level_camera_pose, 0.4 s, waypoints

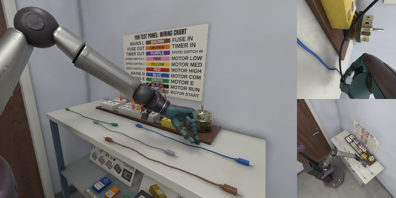R 155 259 458, 41 62 -67, 85 0 53, 1, tips 15 34 124, 16 57 125, 7 44 68, -10 40 60, -21 39 54. Base. Camera 302, 0 25 97, 100 0 0
R539565364541562433585500553001t500500500i500500500m500500500r500500500l500500500 B500500500

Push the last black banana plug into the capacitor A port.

R538564366539567437585501553000t501510496i501490496m500500497r500501497l500501498
